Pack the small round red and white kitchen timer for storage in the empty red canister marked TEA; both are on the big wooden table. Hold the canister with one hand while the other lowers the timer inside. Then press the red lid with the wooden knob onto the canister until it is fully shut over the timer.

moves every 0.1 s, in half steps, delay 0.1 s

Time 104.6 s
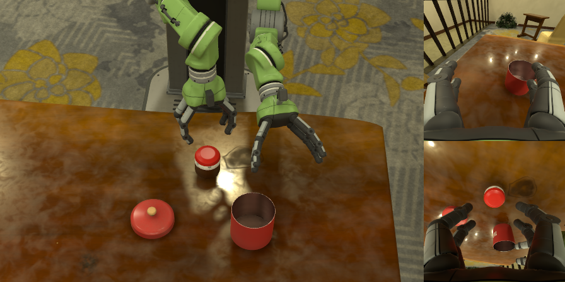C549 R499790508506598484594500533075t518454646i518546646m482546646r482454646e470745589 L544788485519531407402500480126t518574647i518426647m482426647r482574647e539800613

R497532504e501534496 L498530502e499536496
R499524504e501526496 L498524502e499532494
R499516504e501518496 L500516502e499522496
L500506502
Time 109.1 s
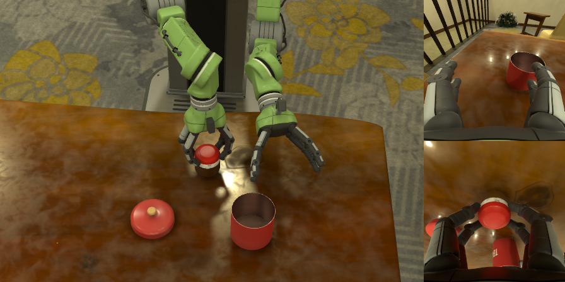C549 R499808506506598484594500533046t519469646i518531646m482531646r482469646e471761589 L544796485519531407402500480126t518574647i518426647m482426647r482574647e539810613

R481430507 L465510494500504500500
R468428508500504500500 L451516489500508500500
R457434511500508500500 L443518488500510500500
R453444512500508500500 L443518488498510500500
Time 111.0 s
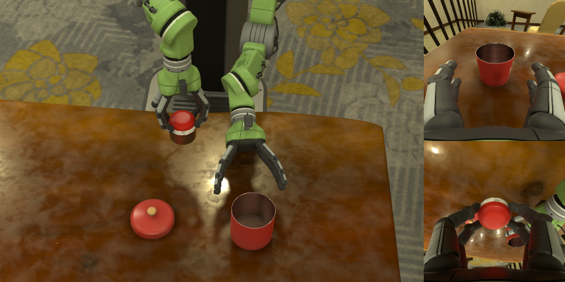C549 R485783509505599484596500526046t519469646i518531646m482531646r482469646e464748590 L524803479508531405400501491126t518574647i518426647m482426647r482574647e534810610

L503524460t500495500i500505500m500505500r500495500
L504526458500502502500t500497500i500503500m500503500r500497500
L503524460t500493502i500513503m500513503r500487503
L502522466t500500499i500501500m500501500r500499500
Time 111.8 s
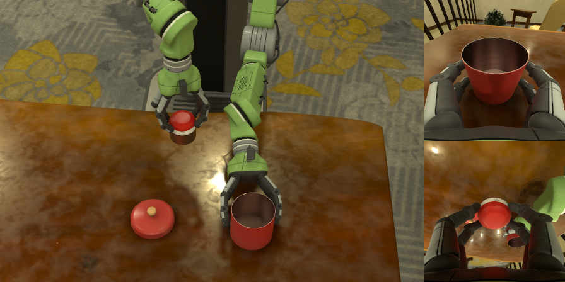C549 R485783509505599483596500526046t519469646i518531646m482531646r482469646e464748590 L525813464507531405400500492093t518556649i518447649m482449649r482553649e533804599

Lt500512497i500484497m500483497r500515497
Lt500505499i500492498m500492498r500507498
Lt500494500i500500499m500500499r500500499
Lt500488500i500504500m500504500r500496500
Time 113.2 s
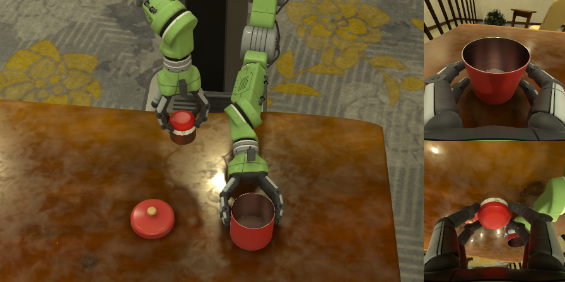C549 R485783509505599484596500526046t519469646i518531646m482531646r482469646e464748590 L525813463507531405400500492097t518556647i518444647m482444647r482554647e533803599

Ri501477493m501477493r501523493 Lt500502500i500505500m500504500r500501500
Ri501477493m501477493r501523493 L500498502i500499500m500504500r500501500
Ri501477493m501477493r501523493 Li500499500m500505500
Ri501477493m501477493r501523493 Lt500497500i500502500m500501500r500498500
Ri501477493m501477493r501523493 Lt500490500i500512500m500510500r500488500
Ri501477493m501477493r501523493 Lt500483500i500522499m500520499r500478499
Ri501477493m501477493r501523493 Lt500481500i500528499m500527498r500472499
Ri501477493m502477493r502523493 Lm500527498r500474499
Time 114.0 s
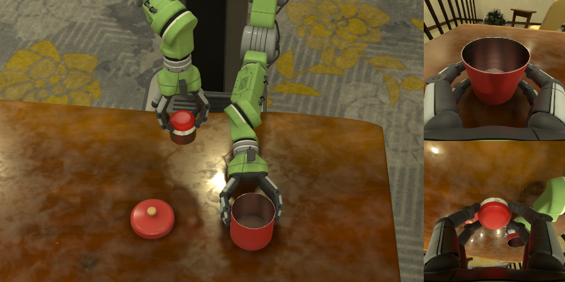C549 R485783509505599484596500526046t519469646i518531646m482531646r482469646e464748590 L525813463507531405400500492089t518554647i518448646m482450646r482551646e533803599

Ri502477493m502477493r502523493 Li500527498
Ri502477493m502477493r502523493
Ri502477493m502477493r502523493 Lm500526498
R497494504i502477493m502477493r502523493 L498494502
R499480504494502499500i502477493m502477493r502523493 L495474503498500500500
R501464504487502496500i502477493m502477493r502523493 L493450505496500499500
R505450507481502494500i502477493m502477493r502523493 L485434514486498498500
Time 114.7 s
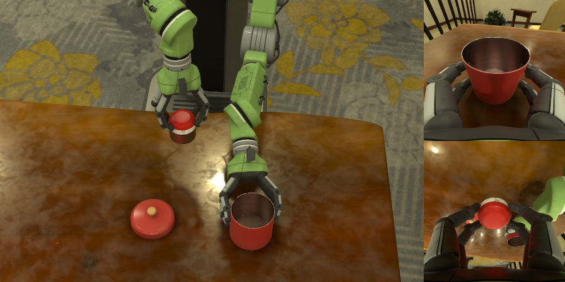C549 R485781509505598482597500526046t519469646i518531646m482531646r482469646e464748590 L525812463507531405400500492089t518554647i518449647m482450647r482551646e533803599

R505440507474502495500i502477493m502477493r502523493 L474428520474496495500
R508432503470502495500i502477493m502477493r502523493 L467434523469496494500
R508430501469504494500i502477493m502477493r502523493 L465440524467494494500
R510432500469504492500i502477493m502477493r502523493 L461448523467494494500
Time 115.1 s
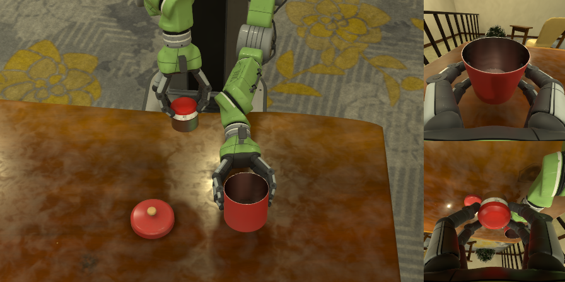C549 R487769509508593464597501524046t519469646i518531646m482531646r482469646e464752595 L520797467510515402401501490089t518554647i518449647m482450647r482551646e531805602

R509436497469502492500i502477493m502477493r502523493 L459448525465496494500
R509440494471502493500i502477493m502477493r502523493 L459452525465496494500
R510444492471504493500i502477493m502477493r502523493 L459454525466496496500
R510454490469504492500i502477493m502477493r502523493 L457454527466496496500
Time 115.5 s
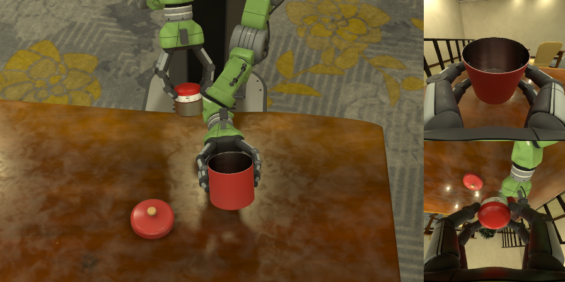C549 R489754507512581443598501522046t519469646i518531646m482531646r482469646e465756597 L511786472514489402401502486089t518554647i518449647m482450647r482551646e526809605

R510464488469502492500i502477493m502477493r502523493 L457452527466496496500
R509476485473502493500i502477493m502477493r502523493 L459454525470496497500
R507490485477502494500i502477493m502477493r502523493 L463456524474498497500
R507504483480502496500i502477493m502477493r502523493 L467460523478498498500
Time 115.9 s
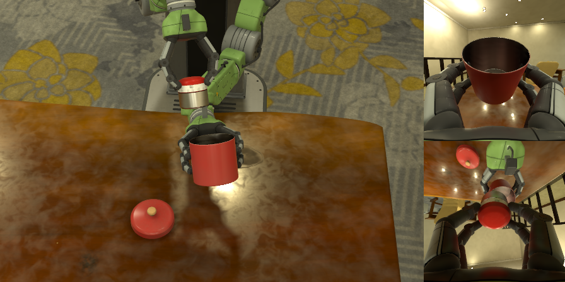C549 R491746503515566427598500519046t519469646i518531646m482531646r482469646e466762598 L502776477516466407402501483089t518554647i518449647m482450647r482551646e522809605

R505512485484500497500i502477493m502477493r502523493 L474466518482498499500
R503508492i502477493m502477493r502523493 L486480512490498498500
Ri502477493m502477493r502523493
R499498504498500500500i502477493m502477493r502523493
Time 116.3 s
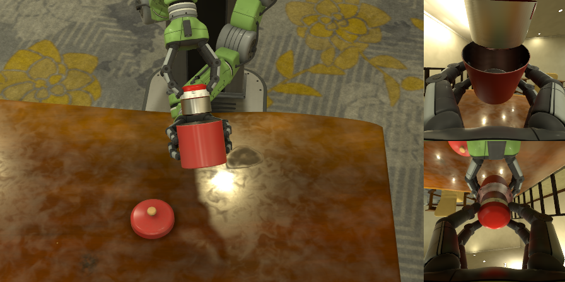C549 R492748499516558420598500519046t519469646i518531646m482531646r482469646e466769598 L496769480517455412402500481089t518554647i518449647m482450647r482551646e519808605

R499498504i502477493m502477493r502523493
Ri502477493m502477493r502523493
Ri502477493m502477493r502523493
Ri502477493m502477493r502523493
Rt499516495i502477493m502477493r502523493
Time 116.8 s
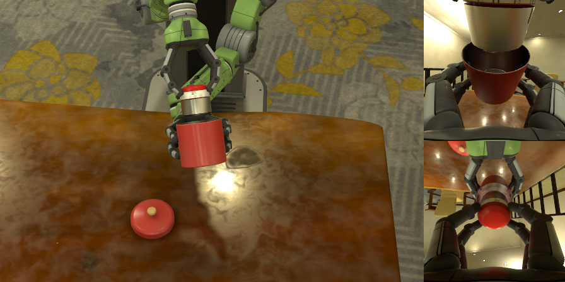C549 R492748499516557420598500519046t519469646i518531646m482531646r482469646e466769599 L496769480517455412402500481089t518554647i518449647m482450647r482551646e519808605

R502498502i502477493m502477493r502523493
Ri502477493m502477493r502523493
Rt499516496i502477493m502477494r502523494
Ri502477493m502477494r502523494
Ri502477493m502477493r502523493
R500504498i502477493m502477493r502523493
R502516490i502477493m502477493r502523493
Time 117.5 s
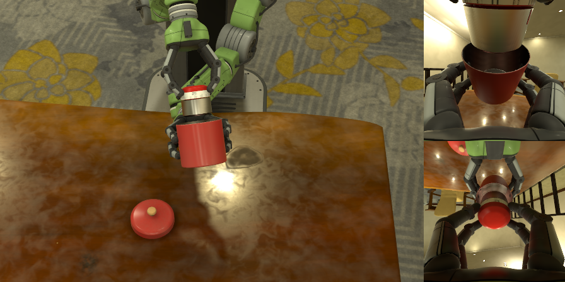C549 R493748499516557420598500519046t518469646i518531646m482531646r482469646e466769599 L496769480517455412402500481089t518554647i518449647m482450647r482551646e519808605

R503524484i502477493m502477493r502523493
R504528480i502477493m502477493r502523493
R504528480i502477493m502477494r502523494
R503526484i502477493m502477494r502523494
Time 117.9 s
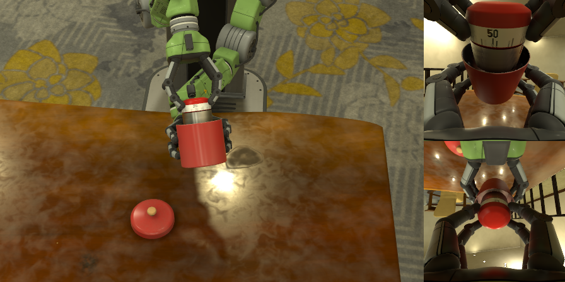C549 R493754494516558420598500519046t518469646i518531646m482531646r482469646e466771598 L496769480517455412402500481089t518554647i518449647m482450647r482551646e519808605

R502516490i502477493m502477493r502523493
Ri502477493m502477493r502523493
R500498502i502477493m502477493r502523493
Ri502477493m502477493r502523493
Ri502477493m502477493r502523493
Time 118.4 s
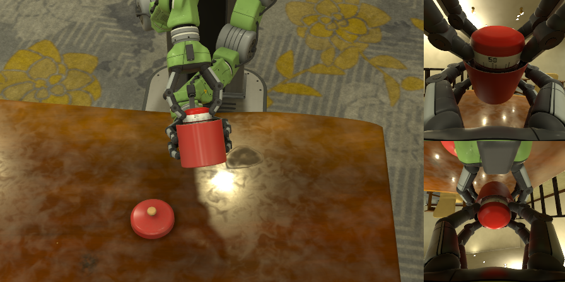C549 R494758492516557420598500519046t518469646i518531646m482531646r482469646e466773597 L496769480517455412402500481089t518554647i518449647m482450647r482551646e519808605

Rt500508498i501488497m501488497r501512497
R499496504t500501500i500499500m500499500r500501500
Rt500499500i500501500m500501500r500499500
Rt500498500i500501500m500501500r500499500
Rt500498500i500502500m500502500r500498500
Rt500498500i500502500m500502500r500498500
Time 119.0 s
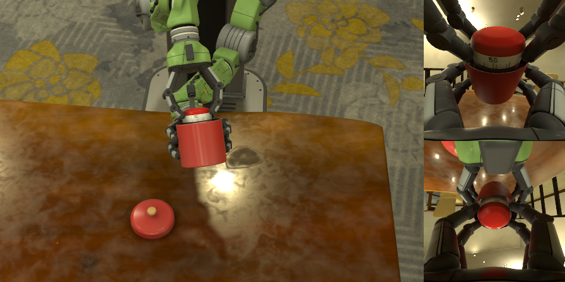C549 R494758492516557420598500519050t518467646i518533646m482533647r482467647e466773597 L496769480517455412402500481089t518554647i518449647m482450647r482551646e519808605

Rt500496500i500504500m500504500r500496500
hold
hold
hold
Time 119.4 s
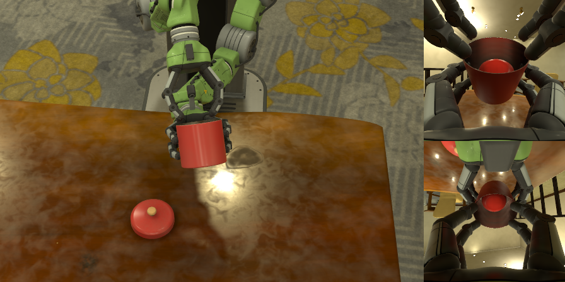C549 R494757492516557420598500519057t518463646i518536646m482536647r482464647e466773597 L496769480517455412402500481089t518554647i518449647m482450647r482551646e519808605

hold
R499498504
hold
R499496504
hold
R499496504
R499494508
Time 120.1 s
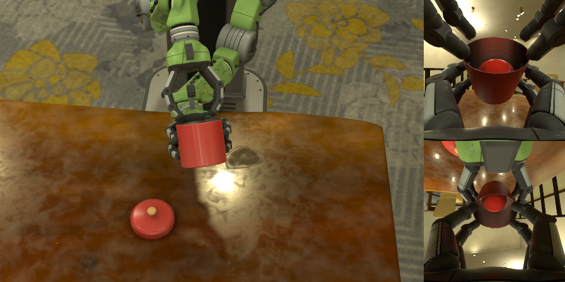C549 R494757492516557420598500519058t518463646i518537646m482537647r482463646e466773597 L496769480517455412402500481089t518554647i518449647m482450647r482551646e519808605

R499486516
R496478524 L509504497504502501500
R489470528 L522520490512502502500
R479466525502502500500 L536536482520502502500
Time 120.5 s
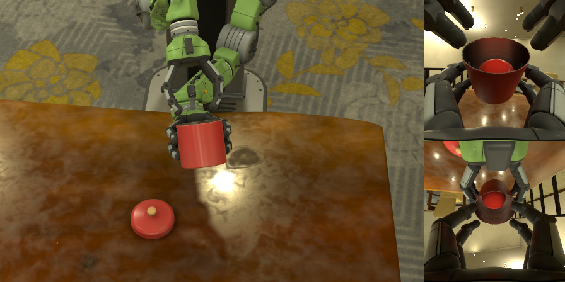C549 R493755495516557419598499519058t518463646i518537646m482537647r482463646e466773598 L497770480516456412402500482089t518554647i518449647m482450647r482551646e519808605

R466464520502504500500 L545542478528502503500
R453466512500508500500 L549544476534504504500
R448468507500510500500 L547542476536504504500
R444470504502510500500 L545542478536504504500
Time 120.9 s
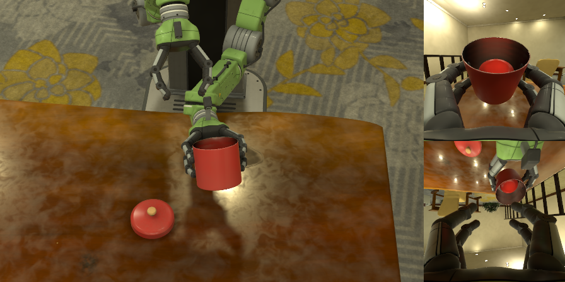C549 R486748499513557419599499516058t518463646i518537646m482537647r482463646e464770598 L506780474515475404401502484089t518554647i518449647m482450647r482551646e524810606

R443472502502512500500 L545542478536506504500
R443474498500512500500 L542544479535506506500
R447476499500510500500 L540548479535506506500
R449476499500510500500 L536552480535506506500
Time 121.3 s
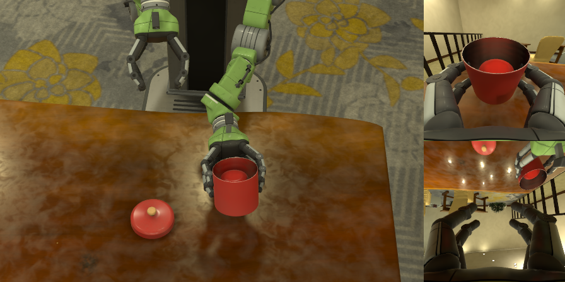C549 R473742498507558419600499508058t518463646i518537646m482537647r482463646e459765596 L516791469512503401401502488089t518554647i518449647m482450647r482551646e529807604

R453478500500510500500 L533554484533504506500
R457480500498508502500e484482499 L527554487526504505500e509484485
R463482501498506502500 L518552491516504503500e511492486
R469484503500504500500 L513544496510502502500e505498493
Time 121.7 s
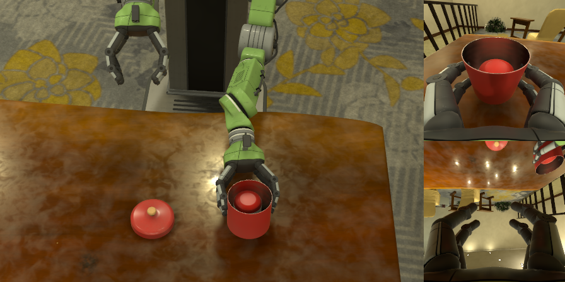C549 R463737498501558418600500501058t518463646i518537646m482537647r482463646e455762596 L523805464508527404400500492089t518554647i518449647m482450647r482551646e532802599

R473484503500504500500 L506532499e503502496
R481490503 L502520502e500502500
R491494504 L499508504e500500500
Le498498500
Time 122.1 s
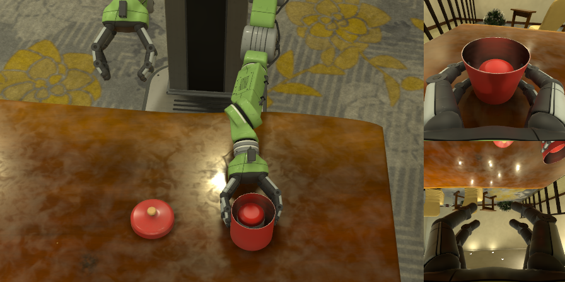C549 R457735497499558418600500498058t518463646i518537646m482537647r482463646e452760595 L525813463507531405400500492089t518554647i518449647m482450647r482551646e534803599

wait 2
Lt500491500i500513500m500513500r500487500
L501500504t499500500i500500501m500500501r500500501
Lt500501500i500499500m500499500r500501500
Lt500502500i500499500m500499500r500501500
Lt500502500i500498500m500498500r500502500
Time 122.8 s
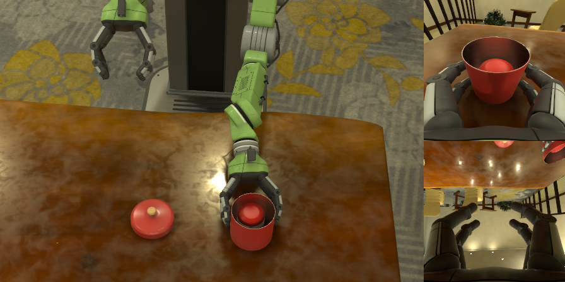C549 R457734498499558418600500498058t518463646i518537646m482537647r482463646e452760595 L525813463507531405400500492093t518556647i518447647m482448647r482553647e534803599

Lt500502500i500498500m500498500r500502500
L500498502t500507500i500492500m500491500r500508500
Lt500509500i500489500m500488500r500511500
Lt500507500r500509500
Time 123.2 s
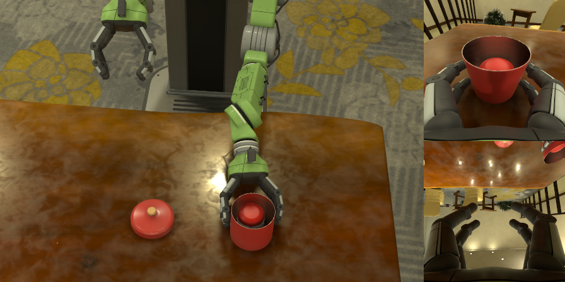C549 R457734498499558418600500498058t518463646i518537646m482537647r482463646e452760595 L525814464507531405400500492103t518561647i518442647m482443647r482558647e534803599

Lt500503500
R500498502
Lt500499500
hold
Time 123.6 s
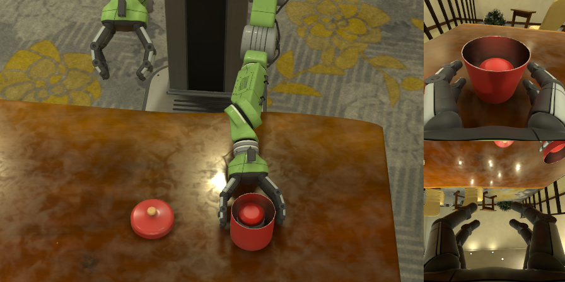C549 R457734498499558418600500498058t518463646i518537646m482537647r482463646e452760595 L525814464507531405400500492115t518566647i518435647m482436647r482565647e534803599

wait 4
L499496504
L501494508
L499488516
L497484526
L498480536
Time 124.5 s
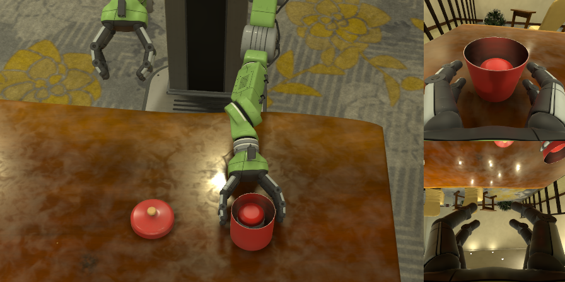C549 R457734498499558418600500498058t518463646i518537646m482537647r482463646e452760595 L525812465507531405400500492114t518565647i518435647m482436647r482565647e534804600

L496474542
L496470546
L498476536
L499488518
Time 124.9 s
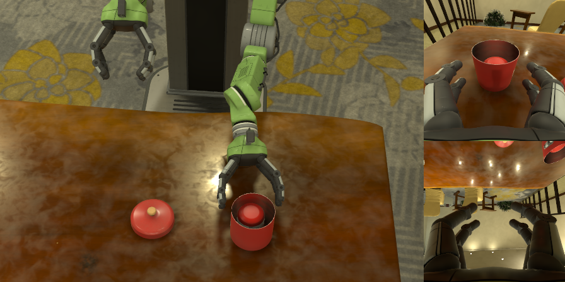C549 R457734498499558418600500498058t518463646i518537646m482537647r482463646e452760595 L524807474507531405400499493114t518565647i518435647m482436647r482565647e534808607

hold
hold
hold
hold
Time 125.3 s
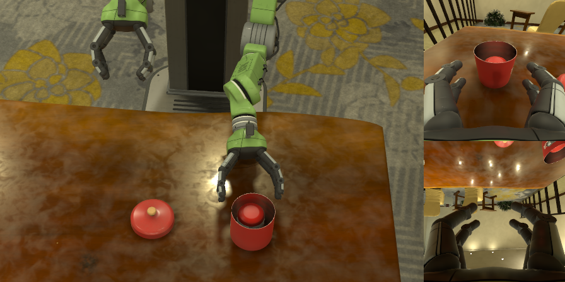C549 R457734498499558418600500498058t518463646i518537646m482537647r482463646e452760595 L524806476507531405400499492114t518565647i518435647m482436647r482565647e534808608

L490474510502502498500t500497500i500502500m500502500r500498500
L476452518506504499500t500491500i500507500m500507500r500492500
L452440518510504500500t500488500i500511500m500511500r500489500
L428440513514506499500i500511500m500511500r500489500
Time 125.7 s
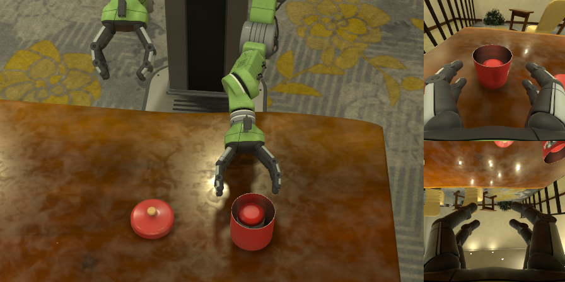C549 R457734498499558418600500498058t518463646i518537646m482537647r482463646e452760595 L522801478506533406400500494108t518562647i518437647m482438647r482562647e533807608

L411448506514508499500t500494500i500511500m500511500r500489500
L402458501514508501500t500496500i500511500m500511500r500489500
L399468496514508501500t500496500i500511500m500511500r500489500
L397476494514508499500t500494500i500511500m500511500r500488500
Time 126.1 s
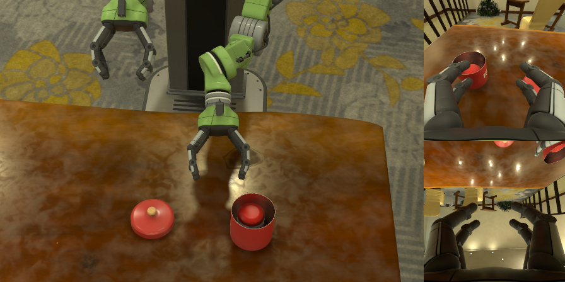C549 R457734498499558418600500498058t518463646i518537646m482537647r482463646e452760595 L503791479501542409400501499085t518551647i518451647m482451647r482549647e525798602

L398488492514510501500t500492500i500511500m500511500r500488500
L401500488514510501500t500491500i500512500m500512500r500488500
L413516486514510501500t500492500i500505500m500505500r500495500
L431530486512510502500t500491500i500505500m500506500r500495500
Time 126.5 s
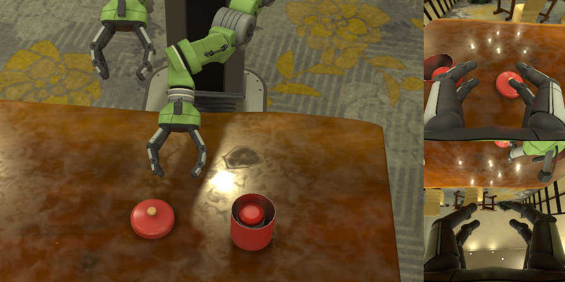C549 R457734498499558418600500498058t518463646i518537646m482537647r482463646e452760595 L480788477496552415400502506064t518543647i518464647m482464647r482535647e514785595

L455540488510508502500t500496500m500502499r500498499
L477540492506506501500t500496499i500510498m500510498r500491498
L492524497t500498500i500503500m500502500r500498500
L502508500t500495500i500501500
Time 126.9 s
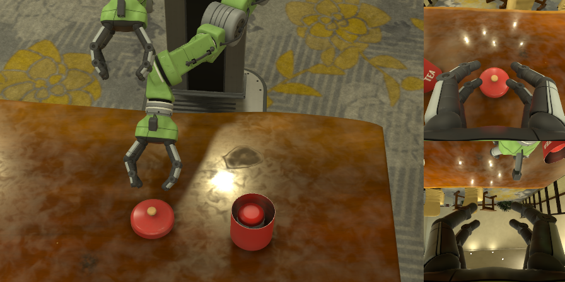C549 R456734498499558418600500498058t518463646i518537646m482537647r482463646e452760595 L469796474491558419401501511051t518536647i518469647m482470646r482530646e509779591

hold
Li500504499m500504499r500496499
Lt500498500i500499500m500499500r500501500
hold
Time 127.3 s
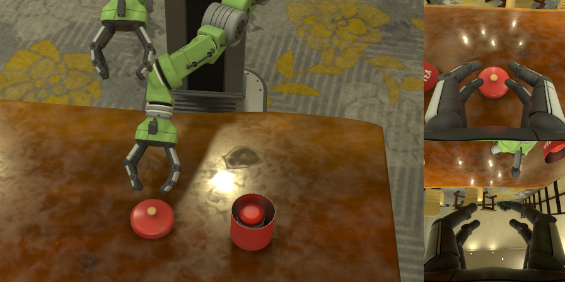C549 R457734498499558418600500498058t518463646i518537646m482537647r482463646e452760595 L469798473491558419401500512043t518531647i518472646m482473646r482528646e509779591

hold
L502498500
hold
hold
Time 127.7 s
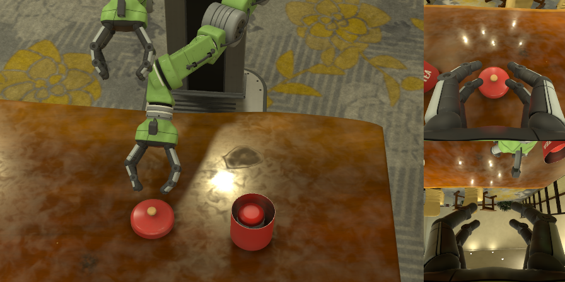C549 R457734498499558418600500498058t518463646i518537646m482537647r482463646e452760595 L469798473491558419401500512044t518530647i518470647m482470647r482530647e509779591

hold
L502514490t500495500i500505500m500505500r500495500
L500528478502500500500t500496499i500506499m500507499r500494499
L499536473t500499500i500502500m500502500r500498500
L498536475t500498499i500503499m500503499r500497499
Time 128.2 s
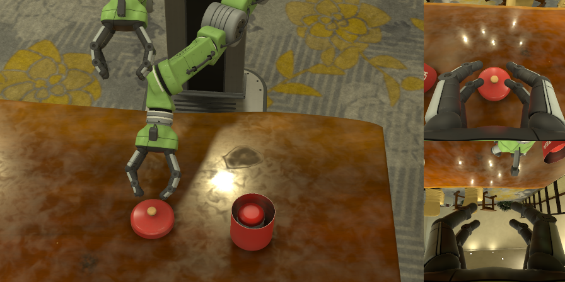C549 R457734498499558418600500498058t518463646i518537646m482537647r482463646e452760595 L469801470491559420401500511037t518527646i518473647m482474647r482527646e509777589

L499534486t500492498i500511497m500511497r500489497
L499526496t500499500i500502500m500502500r500498500
L500514502t500494499i500510498m500510498r500491498
L501504504t500503502i500494502m500494502r500506502
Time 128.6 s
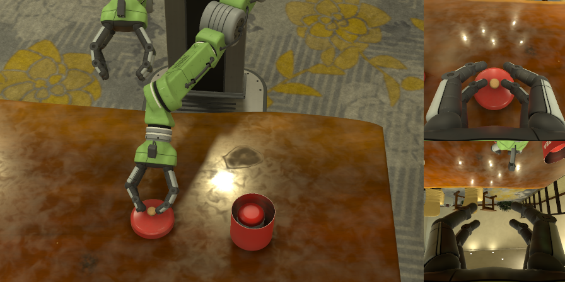C549 R456734498499558418600500498058t518463646i518537646m482537647r482463646e452760595 L468809466491559420401500511025t518522645i518481645m482481645r482519645e508774586

hold
Li500493502
Lt500498500i500502500m500502500r500498500
L502498502t500491500i500510500m500510500r500491500
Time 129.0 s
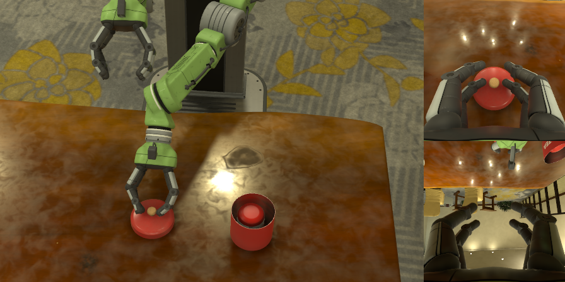C549 R457734498499558418600500498058t518463646i518537646m482537647r482463646e452760595 L468810466491559420401500512032t518524647i518476646m482476647r482524646e509775586

L502500500t500487500i500512500m500512500r500488500
Lt500492500i500508500m500507500r500492500
Lt500498498i500504498m500505498r500496498
Lt500498497i500506496m500509495r500491496
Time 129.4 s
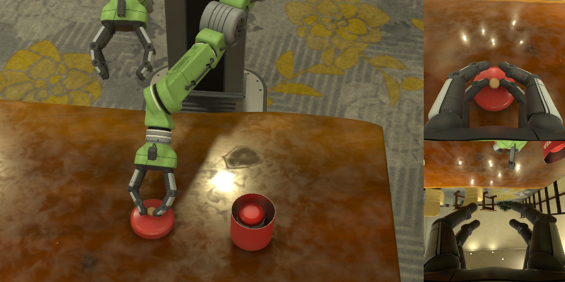C549 R457734498499558418600500498058t518463646i518537646m482537647r482463646e452760595 L468810466491559420401500512012t518513647i518486647m482483647r482517647e508774586

L502500502t500497497i500507496m500511495r500490495
L501500504
Li500503499
L501500504500502500500t500499500
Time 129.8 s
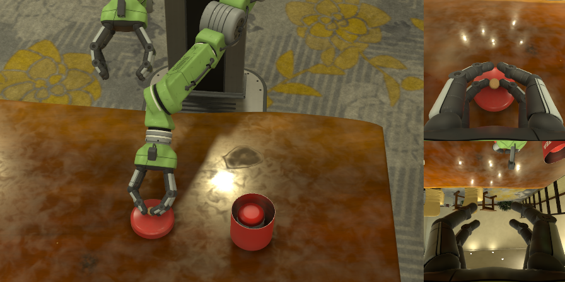C549 R457734498499558418600500498058t518463646i518537646m482537647r482463646e452760595 L468810466491559420401500512003t518511644i518492643m482484646r482517646e508774586

hold
hold
hold
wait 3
L506476503500498502500
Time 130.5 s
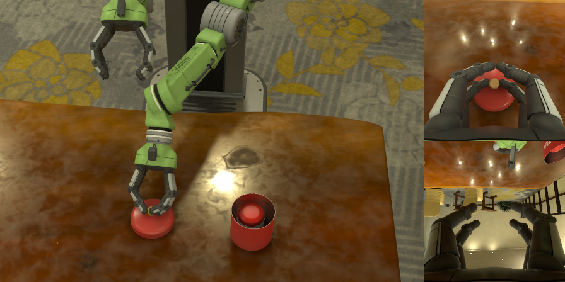C549 R457734498499558418600500498058t518463646i518537646m482537647r482463646e452760595 L468810466490559420401500512001t518510644i518493642m482484646r482517646e509775586

L509452504
L518428501498498500500
L531418499498496500500
L545416496500494500500
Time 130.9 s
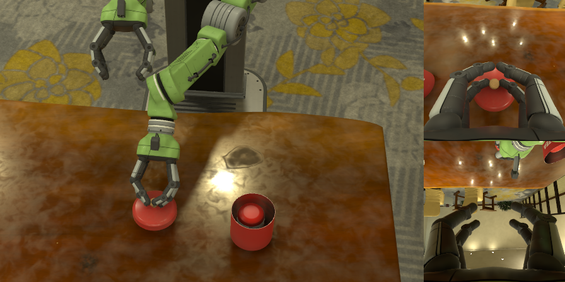C549 R456734498499558418600500498058t518463646i518537646m482537647r482463646e452760595 L471799466491558419401500511001t518510644i518493642m482484646r482517646e509773586

L560424495500492500500
L570434494500488500500
L581448492500486500500
L587456491500486500500
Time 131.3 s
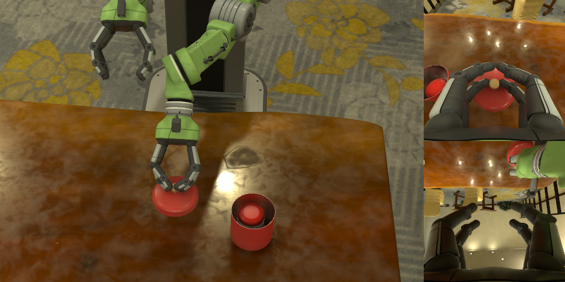C549 R457734498499558418600500498058t518463646i518537646m482537647r482463646e452760595 L485784464497559419400499504001t518510644i518493642m482484646r482517646e514769584

L591466492500488500500
L593478490500486500500
L593488490500486500500
L587498491500486500500
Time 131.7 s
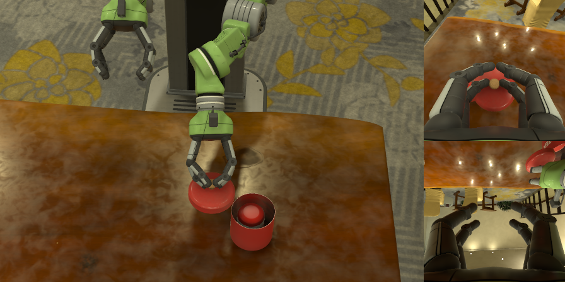C549 R457734498499558418600500498058t518463646i518537646m482537647r482463646e452760595 L505778461505558419400499494001t518510644i518493642m482484646r482517646e521768582

L581506492500488500500
L568516494500488498500
L554522496500490498500
L535526498
